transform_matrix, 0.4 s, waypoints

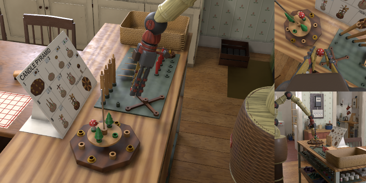R 606 -14 170, 23 13 -96, 50 -87 0, 29. Base. Camera 365 1044 907, 18 -80 -57, -97 -23 2
matrix: 0.835 0.499 0.231 0.606 0.481 -0.866 0.134 -0.014 0.267 -0.001 -0.964 0.170; gripper: 0.029
base: 0.000 0.000 0.000

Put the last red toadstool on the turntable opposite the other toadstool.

matrix: 0.878 0.410 0.247 0.627 0.393 -0.912 0.116 0.104 0.272 -0.005 -0.962 0.171; gripper: 0.000
base: 0.000 0.000 0.001
